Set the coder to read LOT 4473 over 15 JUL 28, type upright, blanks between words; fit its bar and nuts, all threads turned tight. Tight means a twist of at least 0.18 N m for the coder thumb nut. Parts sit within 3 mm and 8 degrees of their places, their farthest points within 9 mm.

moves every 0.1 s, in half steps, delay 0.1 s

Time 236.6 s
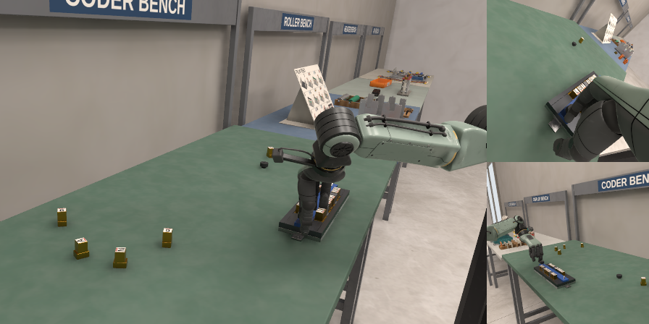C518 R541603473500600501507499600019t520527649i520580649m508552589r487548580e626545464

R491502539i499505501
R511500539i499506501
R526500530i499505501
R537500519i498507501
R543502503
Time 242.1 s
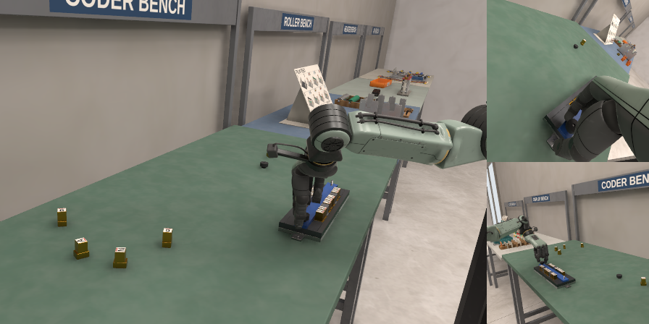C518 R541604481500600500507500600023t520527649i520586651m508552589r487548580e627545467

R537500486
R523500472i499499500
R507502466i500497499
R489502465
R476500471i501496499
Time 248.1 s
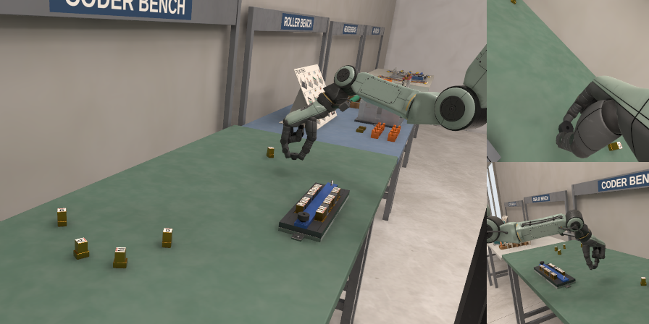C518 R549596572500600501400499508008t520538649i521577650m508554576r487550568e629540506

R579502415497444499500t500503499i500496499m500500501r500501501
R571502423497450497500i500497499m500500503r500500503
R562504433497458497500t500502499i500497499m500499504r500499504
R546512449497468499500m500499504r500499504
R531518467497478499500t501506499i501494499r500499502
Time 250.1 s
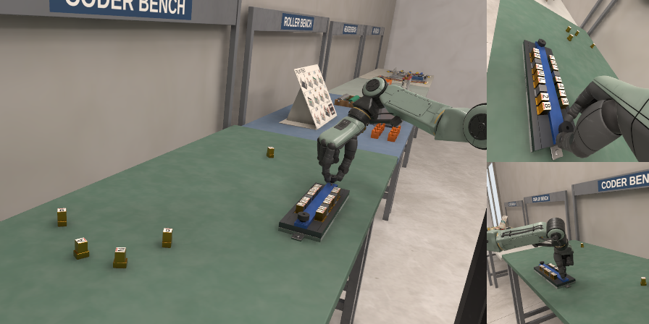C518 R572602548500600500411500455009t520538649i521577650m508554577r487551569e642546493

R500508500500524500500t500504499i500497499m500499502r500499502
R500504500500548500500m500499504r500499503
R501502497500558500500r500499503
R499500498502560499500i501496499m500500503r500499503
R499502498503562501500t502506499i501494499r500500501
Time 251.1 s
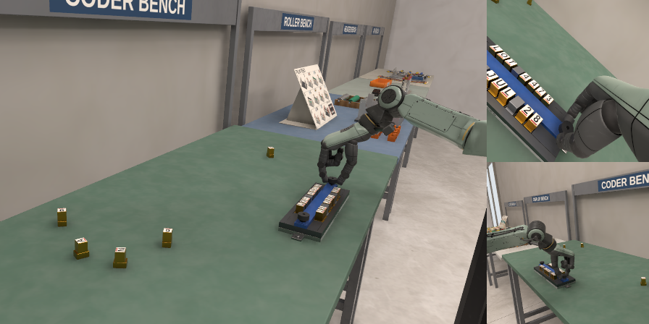C518 R572604548499600500403499523008t519537649i521577650m509553579r487551570e652549475

Ri500498499m500500502
R500500500t500501500i500499500m500500501
R503498501499502498500t500501500i501500500m500500499r500500499
R505498502t500499500i500501500
R507500501
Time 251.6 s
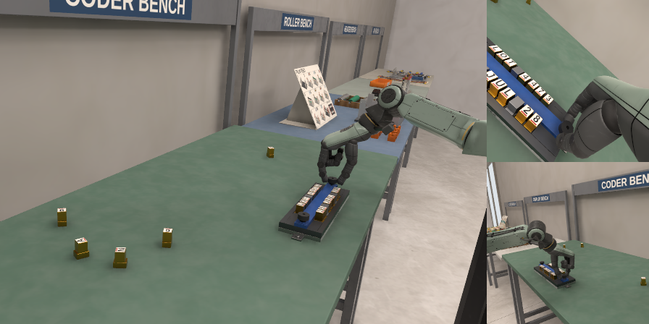C518 R572603548500600500403500524010t519537649i521579651m509553579r487550570e652549475

R510500498t500498500
R510500498t500497500i500501500
R517502510t500493500i499503499m500500503r500499502
R525502522t500493500i499503499m500500506r500498506
R532502519m499500507r500499507
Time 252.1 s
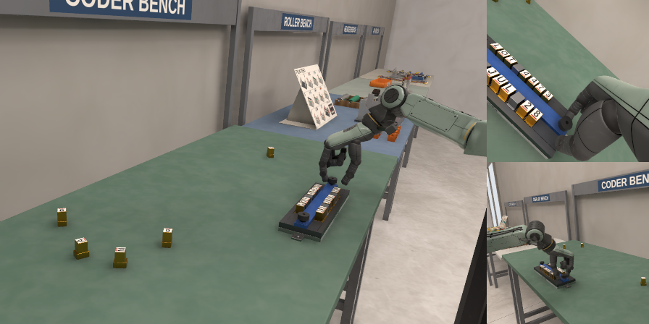C518 R575603549500600500403500524019t519532649i520588651m509553581r487550571e652549475

R537500505i500497499m499500506r500499506
R534500487i500495499m500500503r500500504
R527500473m500500503
R512500462500500500500i501492499
R496502451i501492499r500500501
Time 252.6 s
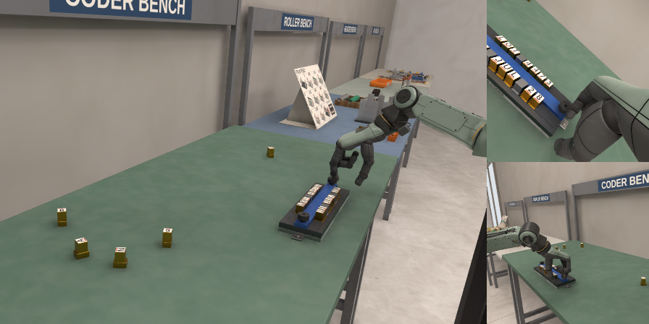C518 R583603549500600500403500526022t519528649i519587650m508552588r487549579e655549471

R477504458m500500501
R465502474i499502501
R462502497i499503501
R465500515i499504501
R475498528
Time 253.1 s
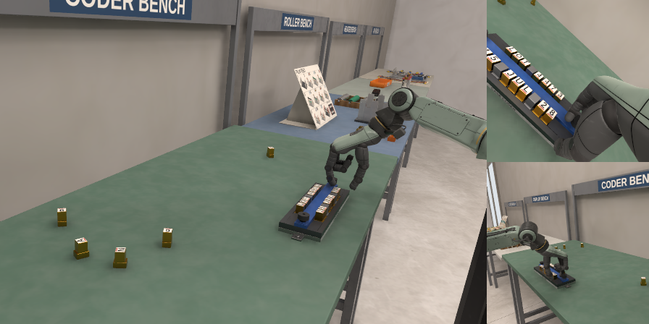C518 R576604542500600500403500525020t519528649i520582649m508552589r487549580e656549468

R489498535
R506498539i499503500
R520500535i499500500
R532500523i499498500
R539500505i500496500
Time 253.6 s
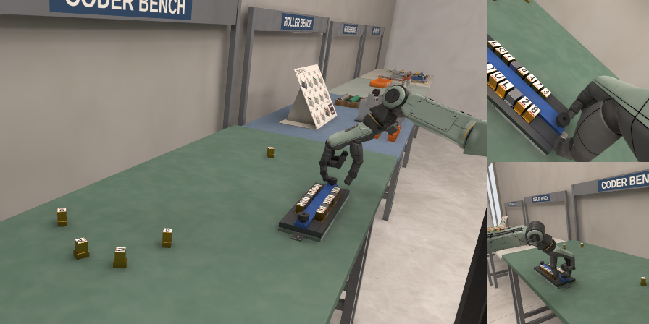C518 R576604551500600500403500524022t519528649i519588650m508552589r487549580e652549475

R535500485
R527500471i500495499
R510500463i500495499
R494502457
R478502464
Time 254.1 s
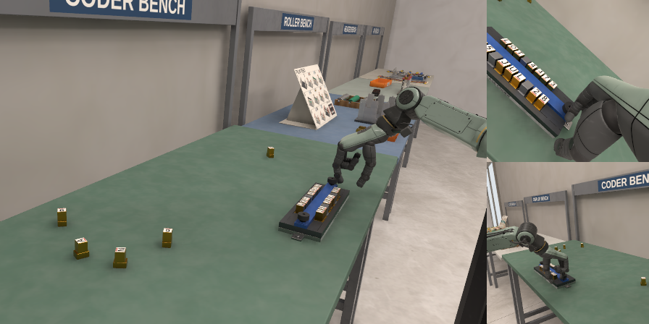C518 R583603546500600500403500525019t519528649i520581649m508552589r487549580e656549469

R466502478i499503501
R462502497i499505501
R464502513i499504501
R475498528i499505501
R488498538i498506501
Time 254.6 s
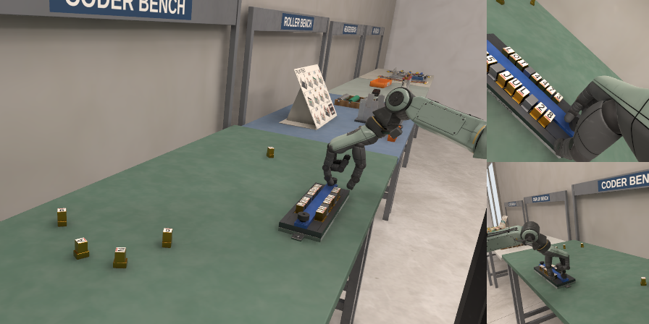C518 R574604544500600499403500524020t519528649i520583650m508552589r487549580e654549472

R504498540
R520500535i499501499
R531500521i500498499
R537500504i500498499
R533500486i500496499
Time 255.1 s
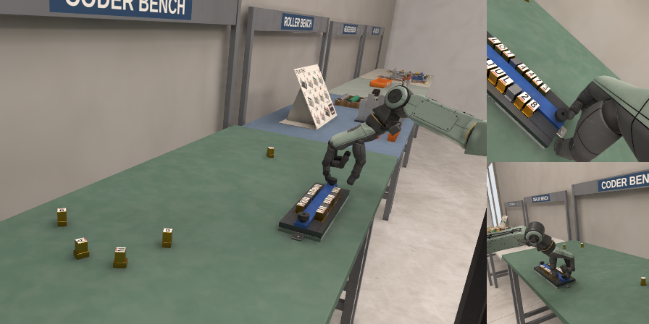C518 R579604551500600500403500525023t519528649i519589650m508552589r487549580e652549475

R526500474i500495499
R512500462i500493499
R496502451i500492499
R478504455i500498500
R464504472i499502501
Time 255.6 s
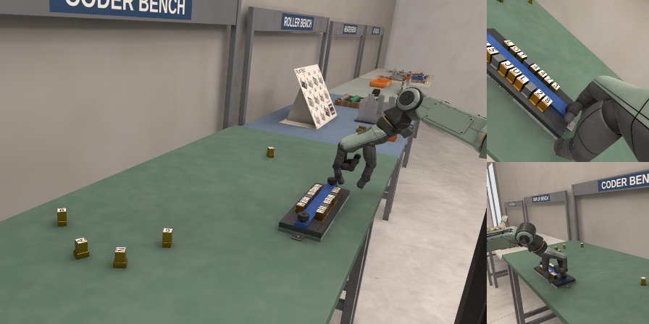C518 R583604544500600500403500526019t519528649i520580649m508552589r487549580e657549468

R462502497i499504501
R465500515
R475498528i499502500
R489498535i499504501
R506498539
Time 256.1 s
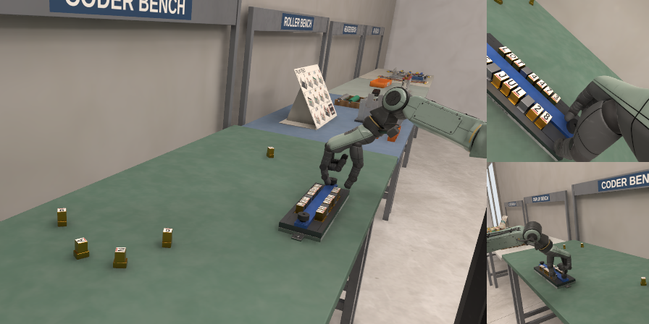C518 R574604545500600499403500524021t519528649i520584650m508552589r487549580e654549472

R520500535
R532500523
R539500505i500496499
R535500485
R527500471i500495499
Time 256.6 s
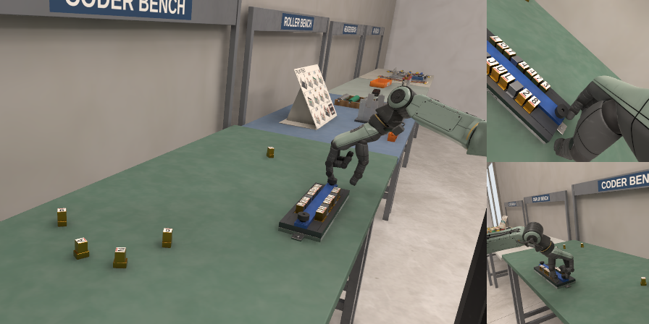C518 R581604551500600500403500525023t519528649i519588650m508552589r487549580e653549474

R512500462
R494502457i500496499
R478502466
R466502478i499503501
R461502495i499505501
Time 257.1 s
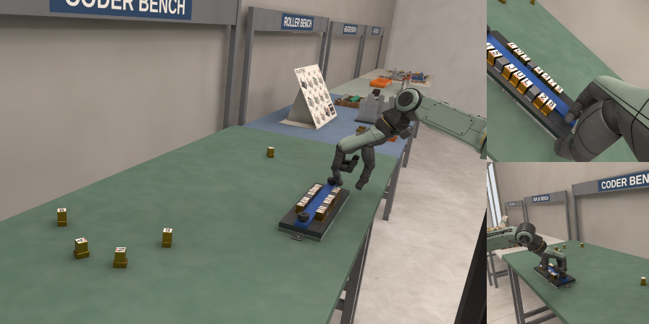C518 R581604542500600500403500525018t519528649i520579649m508552589r487549580e657549467

R463500514i499506501
R475498528
R487498534
R490498528
R489500514i499500500
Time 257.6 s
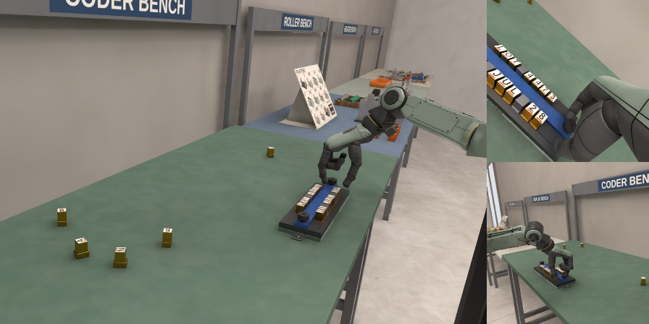C518 R573604547500600500403500524022t519528649i520586650m508552589r487549580e653549473

R491500504
Ri500499500
hold
hold
R508500499i500499500
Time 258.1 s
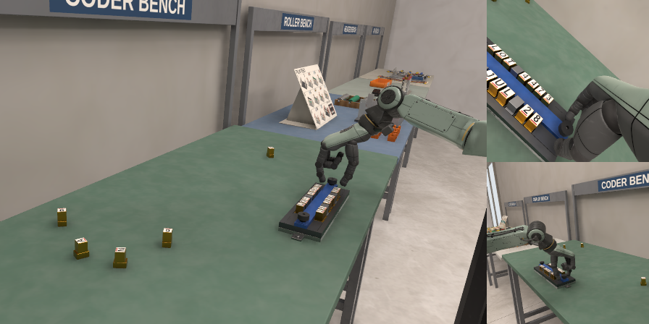C518 R572604548500600500403500525021t519528649i520586650m508552589r487549580e652549475

R515500500
R520500511
R524500520
R531502517
R537502504i500495499
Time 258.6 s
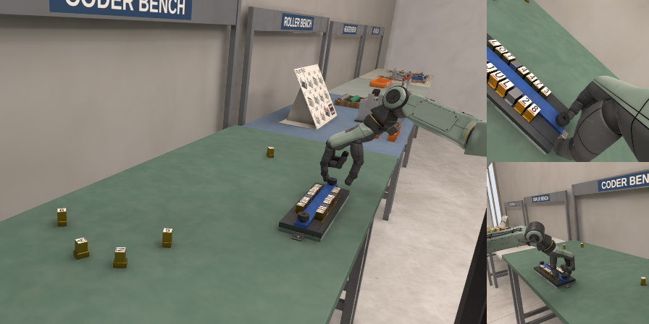C518 R577604551500600500403500525023t519528649i519588650m508552589r487549580e652549475

R535500485
R527500471i501493499
R511502460
R495502454i501495500
R477504462
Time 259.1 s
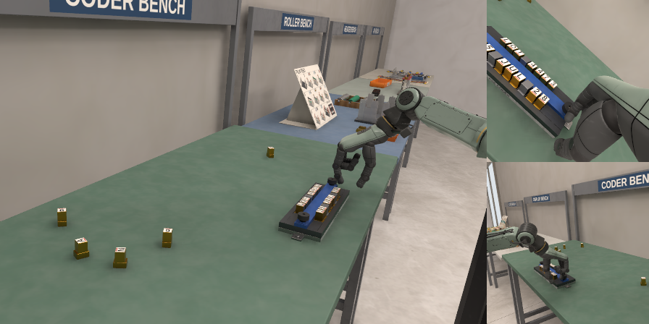C518 R583604546500600500403500525019t519528649i520580649m508552589r487549580e656549469

R464502479i499503501
R462500499i499503500
R468500516i499504500
R477500527
R490498537i499506501
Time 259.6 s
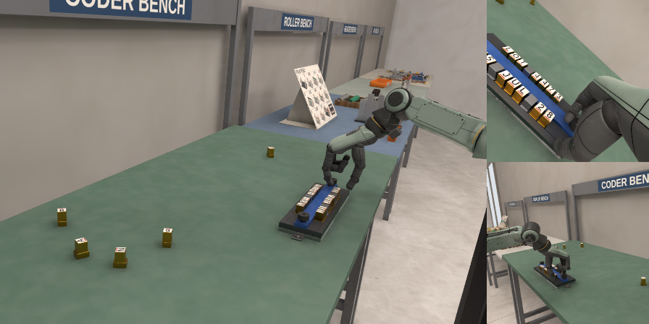C518 R575604543500600499403500524019t519528649i521580649m508552589r487549580e655549470

R507498541
R522500536i498501500
R535502520
R538500501i499498500
R534500483i500496499
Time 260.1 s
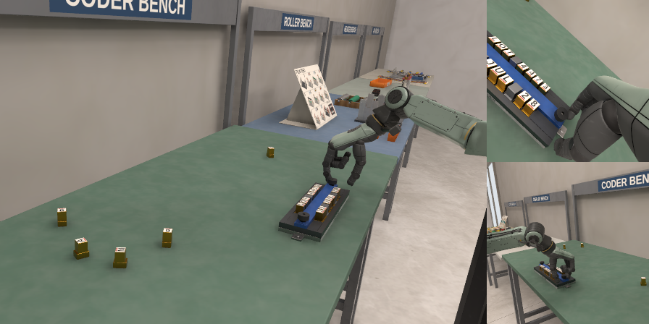C518 R579604551500600500403500525023t519528649i519588650m508552589r487549580e652549475

R525500472i500495499
R509502461i500493499
R494502452i500494499
R476504460
R464502477i499503500
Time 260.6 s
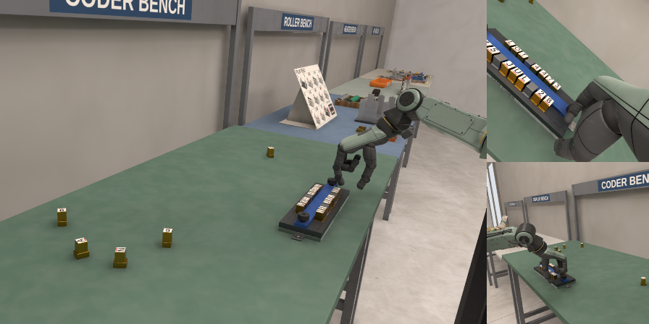C518 R582604543500600500403500525019t519528649i520580649m508552589r487549580e657549467

R462502499i499504501
R466500517i499504501
R478498529
R492498536
R508500538i499502500
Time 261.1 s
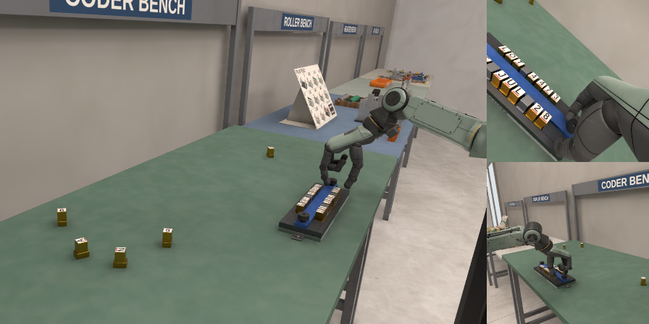C518 R574604545500600500403500524021t519528649i520585650m508552589r487549580e654549472

R521500532
R533500521
R539498505i500496500
R531492497
R520484496i500494499
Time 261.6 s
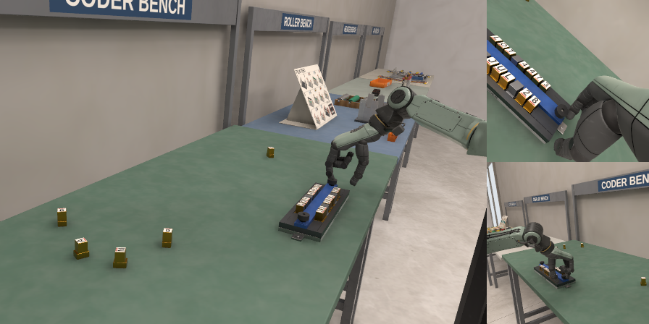C518 R581604551500600500403500525023t519528649i519588651m508552589r487549580e653549474

R507476497
R502472499i500499500
R501466502i500501500
R501466502
R500480500
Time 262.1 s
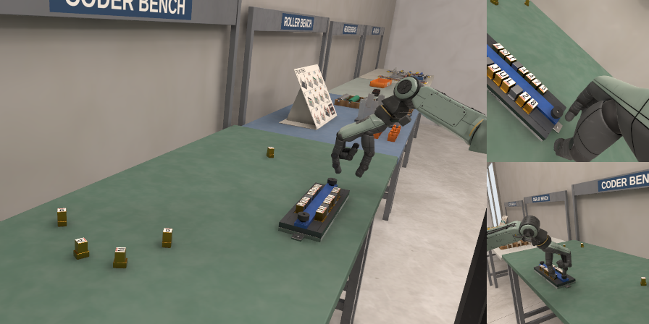C518 R582596551500600500403500525021t519528649i520584650m508552589r487549580e654549473

hold
hold
R500500500
hold
Rt500495501i500506502m499500505
Rt500483502i502516502m498506526
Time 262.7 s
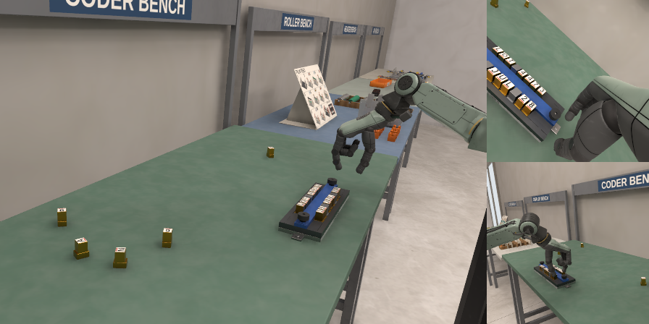C518 R582595551500600500403500525021t519528649i520585650m508552589r487549580e653549473

Rt500470501i504527501m497534551
Rt501469498i508531498m501563551
Rt501476497i505520498m502559531
Ri506512497m502541508
Rt500494499i504505499m501518501
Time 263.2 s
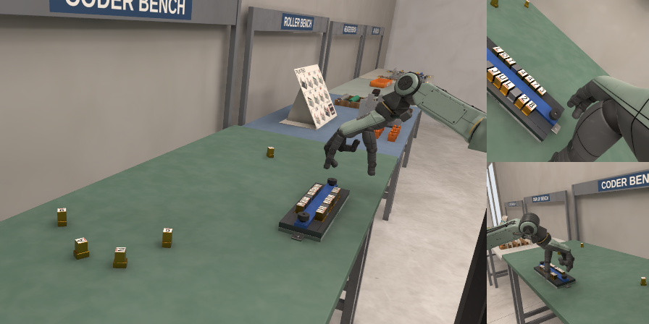C518 R582595551500600500403500525102t520493649i527621650m507608649r487549580e653549473

Rm500508499
Ri501501500m500503500
hold
hold
R496500500500484500500t500506502i500498501m500498500
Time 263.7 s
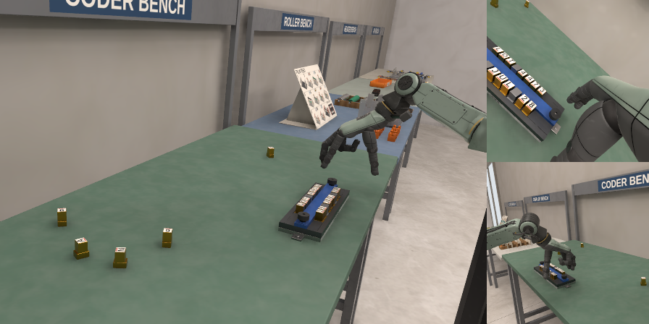C518 R582595551500600500403500525115t520487647i531625649m508626650r487549580e653549473

R490500498500468500500t500510501i500495501m500494500
R488500499500458500500t500512501i500492501m500491500
R488502499500452500500t500511500i500491500m500490500
R486502497500448500500t499510500i500490500m500490500
R485502496500444500500t499510500i500490500m500490500
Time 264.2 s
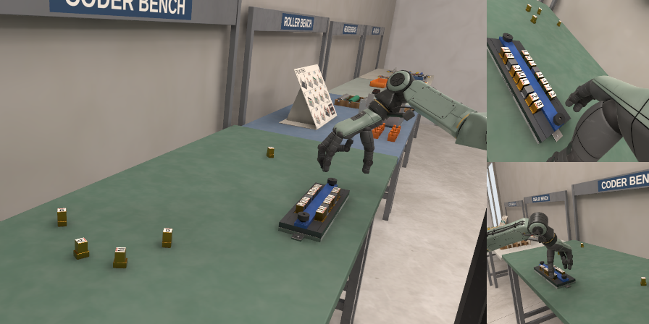C518 R580595550500600500401500489094t520502649i531615650m508615650r487549580e649549481

R485502496500444500500t500511500i500490500m500489500
R486500497499446498500t500511500i500490500m500489500
R484500498499446498500t500510500i500490500m500489500
R484502498498446501500t500508500i500490500m500489500
R486502497498448501500t500508500i500489500m500489500
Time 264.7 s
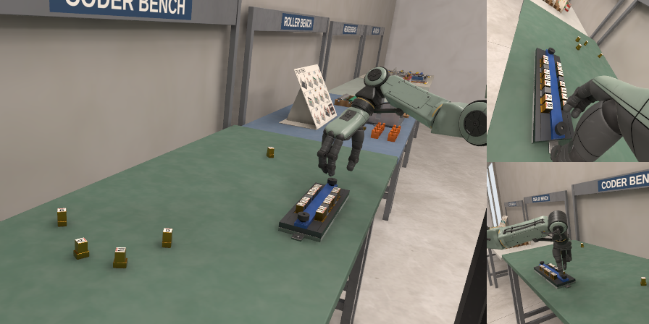C518 R575596549500600501420501440061t519518649i531598650m508598650r487549580e640546496

R488500497500450500500t500508500i500489500m500489500
R488500497500456500500t500508500i500494500m500495500
R490504498499464498500t500503500i500494500m500495500
R493514499499474498500t500499500i500498500m500499500
R496524500500484500500t501504499i500495499m500496499r500500499
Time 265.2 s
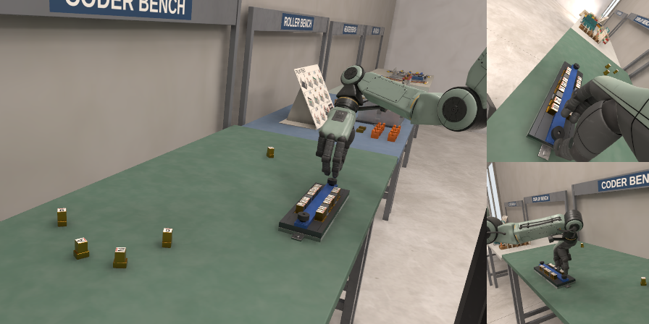C518 R572597549500600500452500412039t519527649i531585650m508586650r487549580e631541506

R497518499500492500500t500502500i500499500m500498500r500499500
Rr500500501
Ri500501500r500500501
hold
hold
R503510501
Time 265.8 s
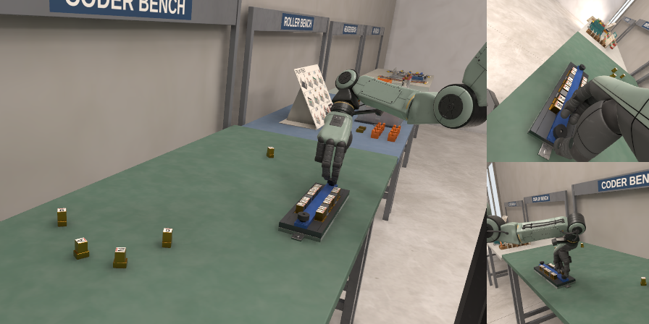C518 R572600548500600500457500410036t519528649i531584650m508584650r487548580e629540508

R504520500t500503500i500498500m500498500
R504522498t500506500i500495500m500494500
R502518499501500502500t500506500
Rt500506500i500495500m500494500
R500500500i500495500
